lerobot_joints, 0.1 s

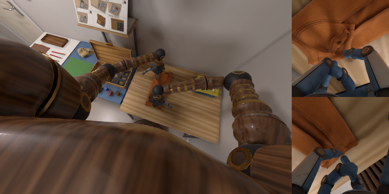R joints 20 67 -126 116 53 -75 -70, 375 10 61, 0 -5 -100, -100 1 0, 6, tips 0 -11 176, 140 0 161, 0 15 179, 26 0 113. L joints 33 47 -85 84 47 -89 65, 675 91 70, 0 0 -100, -96 -26 0, 29, tips 0 24 176, -26 0 114, 0 -25 179, -141 0 161. Torso joints 495. Base. Head 18 69. Camera 91 18 933, 34 11 -93, 31 -95 0
{"right_j1.pos": 20.0, "right_j2.pos": 67.2, "right_j3.pos": -125.7, "right_j4.pos": 116.3, "right_j5.pos": 52.7, "right_j6.pos": -74.9, "right_j7.pos": -69.6, "right_grip.pos": 3, "right_thumb_x.pos": 0.0, "right_thumb_y.pos": -11.2, "right_thumb_z.pos": 176.1, "right_index_x.pos": 140.2, "right_index_y.pos": 0.0, "right_index_z.pos": 160.8, "right_middle_x.pos": 0.0, "right_middle_y.pos": 14.7, "right_middle_z.pos": 179.1, "right_ring_x.pos": 25.8, "right_ring_y.pos": 0.0, "right_ring_z.pos": 113.3, "left_j1.pos": 33.0, "left_j2.pos": 46.9, "left_j3.pos": -85.4, "left_j4.pos": 83.8, "left_j5.pos": 46.7, "left_j6.pos": -88.8, "left_j7.pos": 64.7, "left_grip.pos": 15, "left_thumb_x.pos": 0.0, "left_thumb_y.pos": 23.8, "left_thumb_z.pos": 176.3, "left_index_x.pos": -26.2, "left_index_y.pos": 0.0, "left_index_z.pos": 113.9, "left_middle_x.pos": -0.3, "left_middle_y.pos": -25.0, "left_middle_z.pos": 178.9, "left_ring_x.pos": -140.6, "left_ring_y.pos": 0.0, "left_ring_z.pos": 160.6, "t1.pos": 495.2, "forward.pos": 0.0, "left.pos": 0.0, "turn_left.pos": 0.0, "pan.pos": 18.0, "tilt.pos": 68.7}

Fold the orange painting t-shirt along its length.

{"right_j1.pos": 20.0, "right_j2.pos": 67.2, "right_j3.pos": -125.7, "right_j4.pos": 116.3, "right_j5.pos": 52.7, "right_j6.pos": -74.9, "right_j7.pos": -69.6, "right_grip.pos": 11, "right_thumb_x.pos": 0.0, "right_thumb_y.pos": -21.2, "right_thumb_z.pos": 178.1, "right_index_x.pos": 139.9, "right_index_y.pos": 0.0, "right_index_z.pos": 160.9, "right_middle_x.pos": 0.0, "right_middle_y.pos": 19.7, "right_middle_z.pos": 180.1, "right_ring_x.pos": 25.8, "right_ring_y.pos": 0.0, "right_ring_z.pos": 114.1, "left_j1.pos": 33.0, "left_j2.pos": 46.9, "left_j3.pos": -85.4, "left_j4.pos": 83.8, "left_j5.pos": 46.7, "left_j6.pos": -88.8, "left_j7.pos": 64.7, "left_grip.pos": 15, "left_thumb_x.pos": 0.0, "left_thumb_y.pos": 24.3, "left_thumb_z.pos": 176.9, "left_index_x.pos": -26.2, "left_index_y.pos": 0.0, "left_index_z.pos": 113.6, "left_middle_x.pos": -0.3, "left_middle_y.pos": -24.6, "left_middle_z.pos": 179.0, "left_ring_x.pos": -140.5, "left_ring_y.pos": 0.0, "left_ring_z.pos": 160.7, "t1.pos": 495.2, "forward.pos": -0.1, "left.pos": 0.1, "turn_left.pos": 0.0, "pan.pos": 18.0, "tilt.pos": 68.6}
